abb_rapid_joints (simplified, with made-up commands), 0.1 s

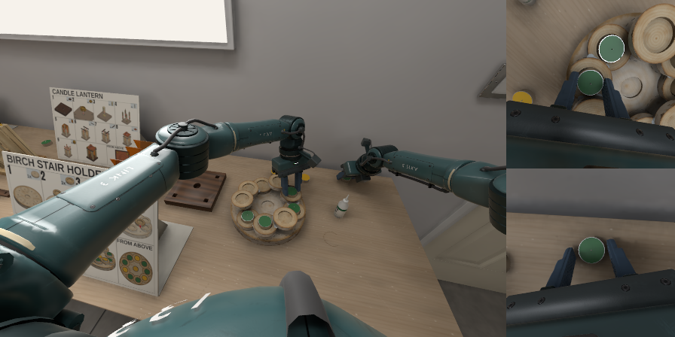R joints 82 22 -119 44 -74 34 5, 700 -234 21, 47 13 -87, 27 -96 1, 48. L joints 82 -3 -98 40 -74 82 -104, 540 -23 74, -21 -15 -97, -58 82 0, 36. Torso joints 428. Base. Head 12 42. Camera 111 17 542, 72 15 -67, 20 -98 0
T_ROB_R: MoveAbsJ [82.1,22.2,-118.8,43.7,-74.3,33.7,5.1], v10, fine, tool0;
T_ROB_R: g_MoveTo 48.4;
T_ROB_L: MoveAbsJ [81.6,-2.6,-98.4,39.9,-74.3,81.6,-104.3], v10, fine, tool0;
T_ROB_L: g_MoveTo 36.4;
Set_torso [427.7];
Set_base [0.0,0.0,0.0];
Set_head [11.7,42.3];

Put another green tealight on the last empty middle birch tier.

T_ROB_R: MoveAbsJ [82.1,22.2,-118.8,43.7,-74.2,33.7,5.1], v10, fine, tool0;
T_ROB_R: g_MoveTo 25.5;
T_ROB_L: MoveAbsJ [81.5,-2.7,-98.4,39.8,-74.3,81.6,-104.4], v10, fine, tool0;
T_ROB_L: g_MoveTo 25.4;
Set_base [0.0,-0.3,0.0];
